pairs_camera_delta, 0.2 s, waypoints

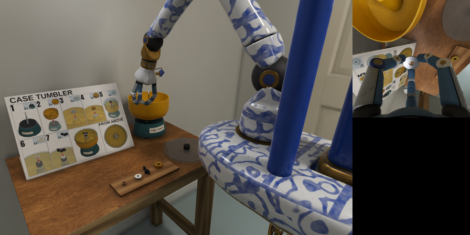R -148 -71 969, -25 84 47, 34 54 -77, 30, tips 0 -22 146, 20 11 146, -20 12 146. Base. Camera 510, 3 -93 -36

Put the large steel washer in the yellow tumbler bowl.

position x=+6 y=-36 z=+40 rotation rx=-2.2 ry=+2.6 rz=-2.6 grip=-15 thumb thumb_x=+0 thumb_y=+11 thumb_z=-5 index index_x=-15 index_y=-9 index_z=-7 middle middle_x=+14 middle_y=-8 middle_z=-6 | base forward=+0 left=+0 turn_left=+0.0
